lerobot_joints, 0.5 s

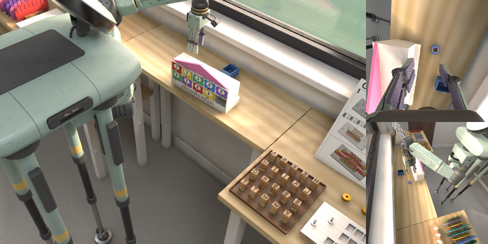R joints -61 116 71 99 61 104 31, 672 37 1044, -1 2 -100, 97 23 -1, 52. Torso joints 611. Base. Camera -265 -789 1862, 51 48 -71, 70 -71 2
{"j1.pos": -60.6, "j2.pos": 115.5, "j3.pos": 71.1, "j4.pos": 99.2, "j5.pos": 61.2, "j6.pos": 103.8, "j7.pos": 30.9, "grip.pos": 43, "t1.pos": 610.6, "forward.pos": 0.0, "left.pos": 0.0, "turn_left.pos": 0.0}

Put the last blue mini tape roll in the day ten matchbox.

{"j1.pos": -61.8, "j2.pos": 110.4, "j3.pos": 78.6, "j4.pos": 101.5, "j5.pos": 67.5, "j6.pos": 96.3, "j7.pos": 21.0, "grip.pos": 43, "t1.pos": 610.8, "forward.pos": 0.0, "left.pos": 0.1, "turn_left.pos": 0.0}
